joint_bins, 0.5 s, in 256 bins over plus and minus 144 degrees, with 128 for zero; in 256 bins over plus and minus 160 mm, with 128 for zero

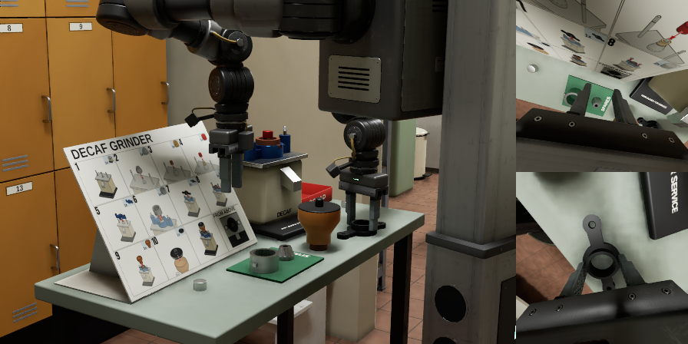R joints 76 21 -124 119 -61 -29 -87, 336 -176 24, 0 0 -100, 100 3 0, 57. L joints 92 22 -113 122 -70 -10 -146, 404 156 151, 0 0 -100, 42 -91 0, 39. Torso joints 794. Base. Camera -814 1095 510, 75 -62 -21, -64 -77 0

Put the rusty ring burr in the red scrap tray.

129 128 128 130 127 129 130 170 128 128 128 128 128 128 128 90 128 128 128 128
